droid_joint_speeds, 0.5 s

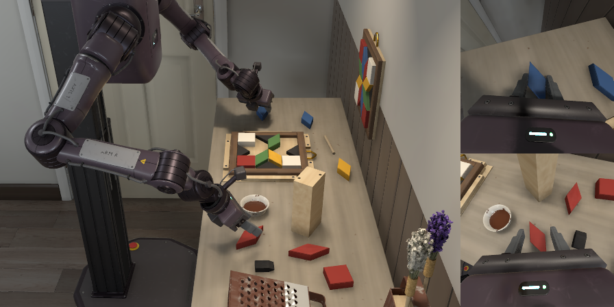R joints -39 49 34 104 -55 -3 -138, 412 -439 52, 59 30 -75, 44 -90 -1, 54. L joints 29 36 -70 105 18 -111 -72, 440 209 29, 25 61 -75, 92 -38 0, 37. Torso joints 810. Base. Camera 432 -1502 939, -5 84 -54, 100 5 -2

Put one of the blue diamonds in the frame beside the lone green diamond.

[0.00, 0.00, 0.00, 0.00, 0.00, 0.00, 0.00, 0.51, 0.09, -0.08, 0.15, 0.18, -0.26, -0.06, -0.20, 0.76, 0.000, 0.000, 0.000, 0.000]
